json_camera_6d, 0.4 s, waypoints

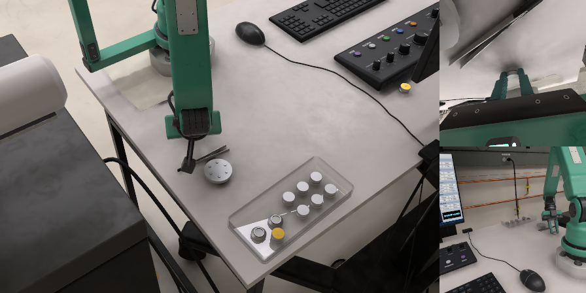R -63 -40 1028, -8 4 100, -99 10 -9, 24. Camera 781, 1 -64 -77
{"arm": {"position": [-0.063, -0.040, 1.028], "rotation": [0.106, 0.994, -0.027, -0.991, 0.104, -0.088], "gripper": 0.024}}

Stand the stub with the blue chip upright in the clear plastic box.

{"arm": {"position": [-0.055, -0.052, 1.013], "rotation": [0.127, 0.990, -0.068, -0.987, 0.119, -0.110], "gripper": 0.015}}
